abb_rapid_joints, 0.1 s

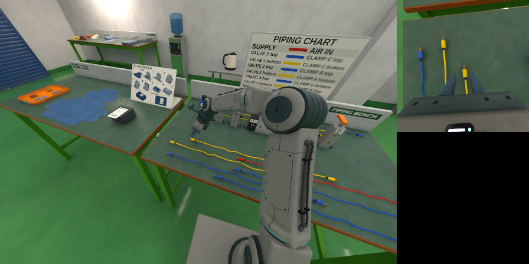R joints -4 34 34 95 2 40 -54, 534 351 77, 4 42 -91, 99 -10 0, 32. Torso joints 441. Base. Camera 3 173 607, 70 20 -69, 27 -96 0
MoveAbsJ [-4.4,34.2,34.4,95.2,2.1,39.8,-54.1], vmax, fine, tool0;
g_MoveTo 32.0;
Set_torso [440.7];
Set_base [0.0,0.0,0.0];

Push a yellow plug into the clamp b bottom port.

MoveAbsJ [-4.6,36.0,34.0,95.5,1.6,38.1,-54.7], vmax, fine, tool0;
